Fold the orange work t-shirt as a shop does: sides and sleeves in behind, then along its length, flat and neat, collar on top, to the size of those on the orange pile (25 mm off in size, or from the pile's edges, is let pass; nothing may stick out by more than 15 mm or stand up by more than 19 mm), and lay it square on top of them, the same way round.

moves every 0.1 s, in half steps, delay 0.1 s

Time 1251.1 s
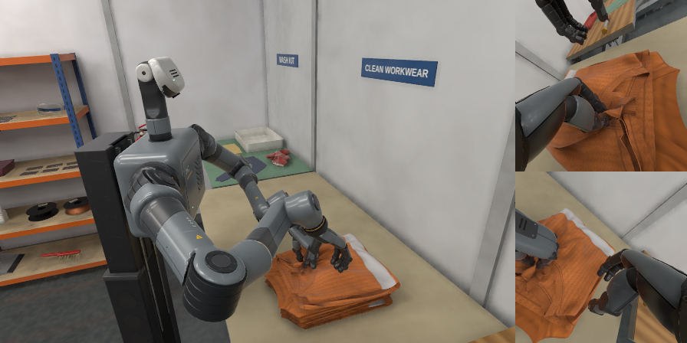C521 R539647436483599495595517526050t517514624i527580624m506580624r484580621e477587353 L530672472500600500420500561000t516464625i524447625m506446626r487452621e471620568

R496510500501500497500t500503500i500497500m500498500r500497500
R492522501502500495500t500509500i499492500m500492500r501492500
R487528501501500493500t500508500i499492500r501492500
R484534502501500493500t500504499i500499500m500499500
R484538502503500492500t500500499i500499500m500499500r500499500
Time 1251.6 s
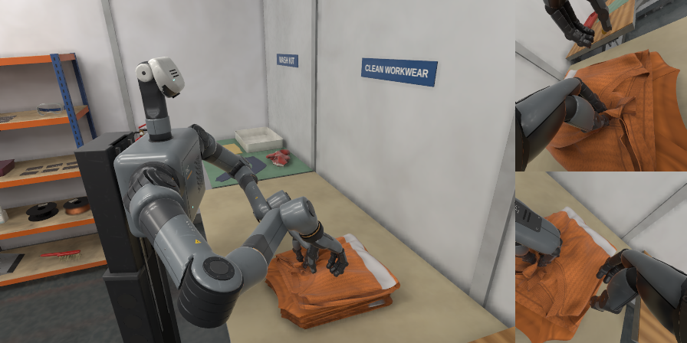C521 R536653436488599496596513526035t517521623i526573624m506573624r485572621e474590353 L530672472500600500420500561000t516464625i524447626m506446626r487452621e470620568

R486542502503500492500t500503500i500496500m500496500r500496500
R487542501503500490500t500502500i500496500m500496500
R487542501503500490500t500503500i500496500m500496500
R490540502503500492500t500501500i500500501m500500501
R492540501503500492500t500505500i500498500m500499500
